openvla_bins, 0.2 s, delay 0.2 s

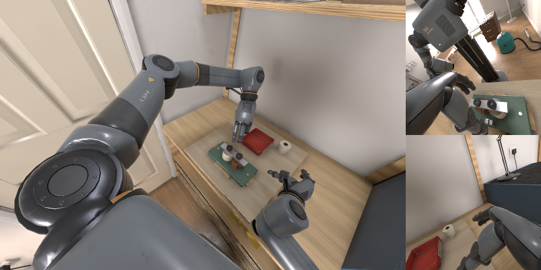R 319 146 509, 6 -20 98, 100 5 -5, 96, tips 17 -13 122, 29 106 123, 6 107 125, -13 40 67. L 149 -14 588, 0 68 73, 22 -71 67, 76, tips 17 0 124, 28 -92 125, 6 -93 125, -13 -40 67. Base. Camera 639, 0 -68 -73

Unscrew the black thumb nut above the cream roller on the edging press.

128 128 128 128 128 128 255 128 128 128 128 128 128 128 128 128 128 128 128 126 132 130 127 171 174 120 128 123 128 128 131 128 128 132 128 128 128 128 128 128 128
